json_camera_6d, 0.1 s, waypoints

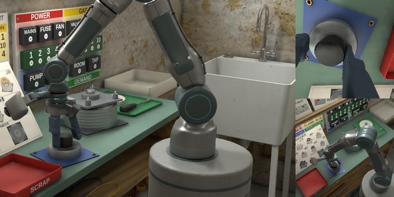R -294 147 1589, -4 96 27, -69 17 -71, 70. Base. Camera 632, 4 -96 -27
{"arm": {"position": [-0.294, 0.147, 1.589], "rotation": [0.726, 0.217, -0.653, -0.687, 0.172, -0.706], "gripper": 0.070}, "base": [0.000, 0.000, 0.000]}

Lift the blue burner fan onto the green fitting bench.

{"arm": {"position": [-0.293, 0.147, 1.588], "rotation": [0.720, 0.216, -0.660, -0.693, 0.171, -0.700], "gripper": 0.070}, "base": [0.000, 0.000, 0.000]}
